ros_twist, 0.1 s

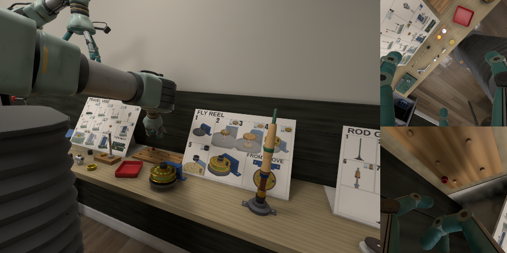R 634 161 102, 31 42 -85, -65 75 14, 35, tips 0 -27 137, -18 -10 95, -24 14 147. L 373 258 457, 0 0 -100, 0 -100 0, 142, tips 0 82 147, 71 -41 147, -71 -41 147. Base. Camera 102 -532 378, 75 62 -24, 65 -76 5

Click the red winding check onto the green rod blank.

right_twist: {linear: {x: 0.005, y: 0.009, z: -0.046}, angular: {x: 0.00, y: 0.00, z: 0.00}}
right_gripper: {position: 0.035}
right_thumb: {thumb_x: 0.000, thumb_y: 0.000, thumb_z: 0.000}
right_index: {index_x: 0.000, index_y: 0.000, index_z: 0.000}
right_middle: {middle_x: 0.000, middle_y: 0.000, middle_z: 0.000}
left_twist: {linear: {x: 0.000, y: 0.000, z: 0.000}, angular: {x: 0.00, y: 0.00, z: 0.00}}
left_gripper: {position: 0.142}
left_thumb: {thumb_x: 0.000, thumb_y: 0.000, thumb_z: 0.000}
left_index: {index_x: 0.000, index_y: 0.000, index_z: 0.000}
left_middle: {middle_x: 0.000, middle_y: 0.000, middle_z: 0.000}
cmd_vel: {linear: {x: 0.000, y: 0.000}, angular: {z: 0.00}}
